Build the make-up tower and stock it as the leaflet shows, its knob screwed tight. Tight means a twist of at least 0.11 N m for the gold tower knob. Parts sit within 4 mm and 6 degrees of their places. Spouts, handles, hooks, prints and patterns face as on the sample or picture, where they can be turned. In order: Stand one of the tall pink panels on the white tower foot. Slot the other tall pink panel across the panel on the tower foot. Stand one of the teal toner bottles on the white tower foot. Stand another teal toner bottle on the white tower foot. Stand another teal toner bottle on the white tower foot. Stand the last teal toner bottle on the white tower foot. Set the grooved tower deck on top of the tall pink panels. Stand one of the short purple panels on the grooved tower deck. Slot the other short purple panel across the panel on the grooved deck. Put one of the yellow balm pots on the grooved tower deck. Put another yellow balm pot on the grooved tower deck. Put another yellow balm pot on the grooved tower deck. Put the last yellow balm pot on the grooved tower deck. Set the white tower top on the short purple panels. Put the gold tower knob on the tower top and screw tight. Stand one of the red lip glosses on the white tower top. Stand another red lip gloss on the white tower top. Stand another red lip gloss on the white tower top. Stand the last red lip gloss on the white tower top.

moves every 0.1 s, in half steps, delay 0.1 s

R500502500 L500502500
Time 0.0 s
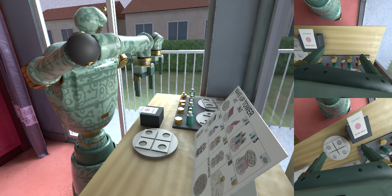C521 R496563424499600500550500586110e455509364 L513561496499600500550501587110e502525566

B500503496
B501511486
R499502502 B503521472
B505530459
B507538449
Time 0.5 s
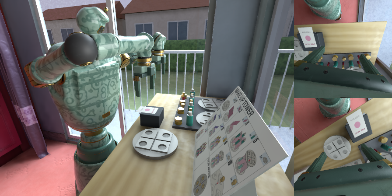C521 R497563423499600500557500582110e452509367 L520561494499600500557501582110e515525565

B508545440
B509549434
B510551431
B510552430
B509549434
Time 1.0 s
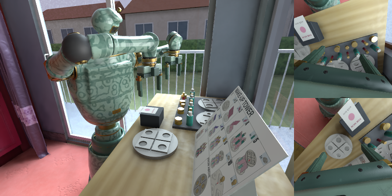C521 R503563421499600501574500567110e446509375 L541561485499600500574501567110e547525556

B508545440
B507539448
B505531458
B503521470
B502511485
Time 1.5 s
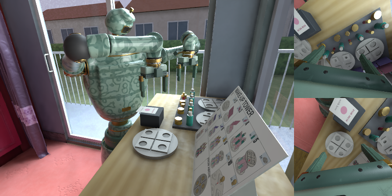C521 R507563417499600501587500550110e441509386 L558561472499600500586501550110e582525538

hold
hold
L497502501
hold
hold
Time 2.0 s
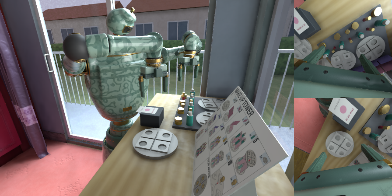C521 R507563417499600501587500550110e442509386 L558561471499600500587501550110e583525537

R487496499500502500460 L514504499500504500460
R470486499500504500460 L535506499500508500460
R447474500500510500460 L562510496500514500460
R427464499500514500460 L585514493501522498460
R414458497500518500460 L596516493501526498462
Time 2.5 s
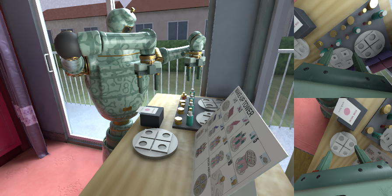C521 R498559417500600501589500545054e436507384 L568562470499600500591501542045e583527539

R410456497500518500483 L602516494501528498500
R409454498501518503500 L604516495501528498500
R409454498501518503500 L602516494499528497500
R409456498501518503500 L603516493499528497500
R409456498501520503500 L603514493499528497500
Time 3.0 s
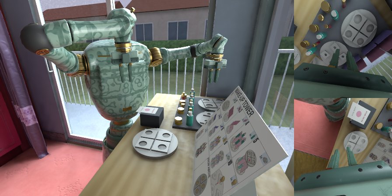C521 R472545416500600500596500527023e409500380 L599567468498600500599502514023e584528537

R410456497502520501500 L603514493499528497500
R409454498502518501500 L603514493501528498500
R409454498501518503500 L603514493501528498500e510482450
R410456497501518503500 L602514494499528497500e511484444
R413458499499518502500 L601514493499528497500e508488433
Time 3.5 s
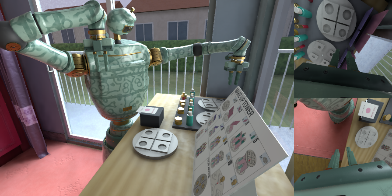C521 R449533414500600501599500511023e388497383 L625570466498600500599502490023e586525527

R418460499499516502500 L595514492499526497500e507492423
R438470499501512503500 L570510494499520497500
R461482500502508501500 L543506497499512497500
R481492501 L523504497499506497500
hold
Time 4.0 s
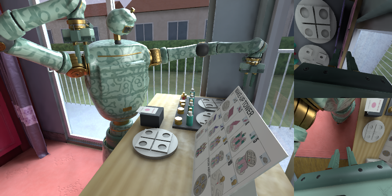C521 R433524414501600501600499500023e370498390 L644572464499600500596501472023e588524510

R499502502
hold
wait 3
R499504502
hold
hold
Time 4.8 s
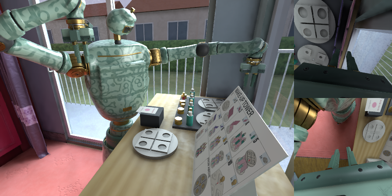C521 R433524414500600501600500500023e370498390 L645572464500600500596500472023e588524509

hold
R500508500e508506493 L500508500e503512499
R501522498e518528480 L500522500e505540499
R502538497502500501500e520544473 L503540499502500501500e509562501
R502550497e519552474 L503552499e509572501
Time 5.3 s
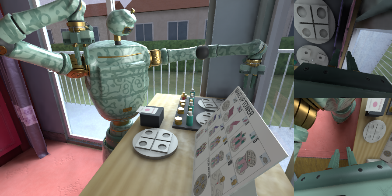C521 R433529414499600501600501500023e372504387 L645577464499600500596501472023e589532509

R500546500e517548478 L500546500e509566505
R498540503e518544480 L499538502e508560507
R497534505e520540481 L499528502499500497500e509556505
R497518505e517524487 L499514502e505542503
R498504503498500499500 Le502518501
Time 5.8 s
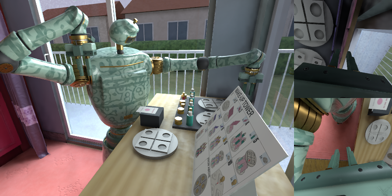C521 R433538414499600501600501500023e376516381 L645586464500600500596500472023e591547510

hold
hold
R500504500
hold
L498508499497500501500
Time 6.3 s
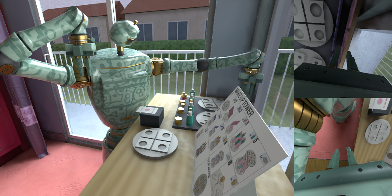C521 R433538414500600500600500500023e377517381 L645586464500600500596500471023e591549510

L499516495494500499500
L499528495
L500538500497498501500
L499536502
L499528502
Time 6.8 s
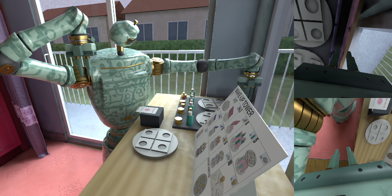C521 R433538414500600501600500500023e377517381 L645593463500600497596499472023e591552512

L500516500
L500508500
hold
L499502502500502500477
hold
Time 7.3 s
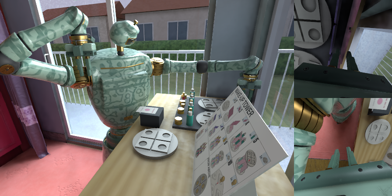C521 R433538414500600500600500500023e377517381 L645596463500600497596499472023e591553512

hold
hold
hold
hold
hold
hold
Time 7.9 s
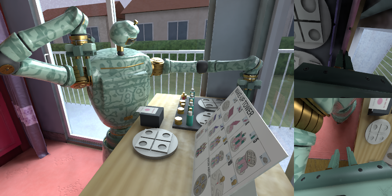C521 R433538414500600500600500500023e377517381 L645596463500600497596499472004e591553512

hold
L500490500
L498474499
L497450498
L493426496
L476414486500498500500
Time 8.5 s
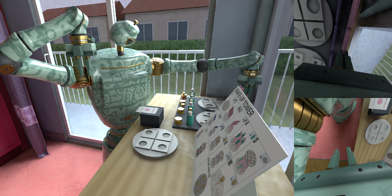C521 R433538414500600500600500500023e377517381 L644584462500600497596499472004e591549511

L458416473
L437438461
L420464451
L409484445
L406496443499502502500
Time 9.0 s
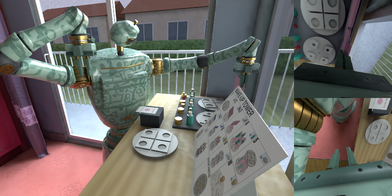C521 R433538414500600501600500500023e377517381 L628569453501600497596498472004e591544511

L406502443
L405504445
L404504442
L404502442
L404502442
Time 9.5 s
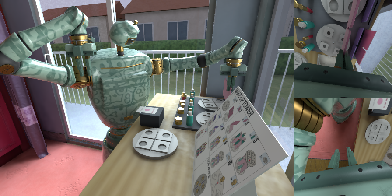C521 R433538414500600500600500500023e377517381 L602569438500600497596499472004e591542508

L403502444
L403502444
L404502442
L406502443497502501500
L405502445
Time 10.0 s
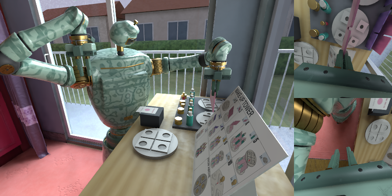C521 R433538414500600500600500500023e377517381 L576569423500600498596499472004e590538494

L405502445
L405502445
L407500444e468486424
L407500444e462488422
L405502445e454486420
